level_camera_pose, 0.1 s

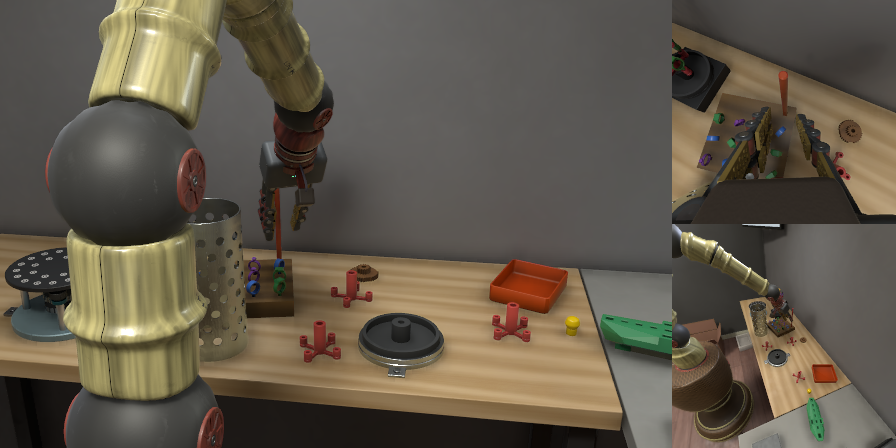R -91 483 1189, -17 84 51, 95 0 31, 36. Base. Camera 606, 0 38 92, 100 0 0
R477621547483584551595500531036 B500500500

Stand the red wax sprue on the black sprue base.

R477621548
